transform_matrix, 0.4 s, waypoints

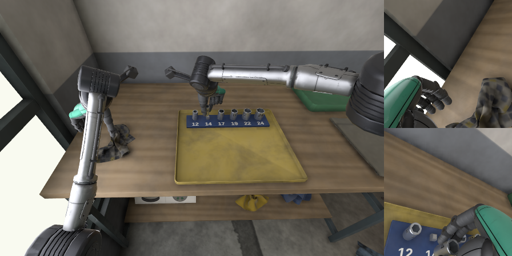R 624 -58 89, -1 0 -100, 92 -40 -1, 13, tips 15 33 124, 25 61 125, 6 61 125, -10 42 57, -22 41 51. L 507 264 114, 0 1 -100, -50 -87 -1, 60, tips 15 -9 124, 21 -84 126, 4 -85 125, -12 -85 122, -28 -87 109. Base. Head -1 39. Camera 127 -1 488, 71 -1 -70, -1 -100 0
right matrix: 0.396 0.918 -0.008 0.624 0.918 -0.396 0.002 -0.058 -0.001 -0.008 -1.000 0.089; gripper: 0.013; thumb: 0.015 0.033 0.124; index: 0.025 0.061 0.125; middle: 0.006 0.061 0.125; ring: -0.010 0.042 0.057; little: -0.022 0.041 0.051
left matrix: 0.865 -0.501 -0.003 0.507 -0.501 -0.865 0.008 0.264 -0.007 -0.006 -1.000 0.114; gripper: 0.060; thumb: 0.015 -0.009 0.124; index: 0.021 -0.084 0.126; middle: 0.004 -0.085 0.125; ring: -0.012 -0.085 0.122; little: -0.028 -0.087 0.109
base: 0.000 0.000 0.000
head: -0.011 0.681

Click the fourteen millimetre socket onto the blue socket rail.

right matrix: 0.390 0.921 0.001 0.665 0.921 -0.390 0.003 -0.071 0.003 -0.001 -1.000 0.082; gripper: 0.000; thumb: 0.018 0.058 0.114; index: 0.021 0.046 0.120; middle: 0.006 0.048 0.119; ring: -0.011 0.042 0.057; little: -0.022 0.042 0.051
left matrix: 0.865 -0.502 -0.003 0.507 -0.502 -0.865 0.008 0.264 -0.007 -0.005 -1.000 0.114; index: 0.021 -0.085 0.125; middle: 0.004 -0.084 0.126; ring: -0.012 -0.085 0.121
head: -0.012 0.678
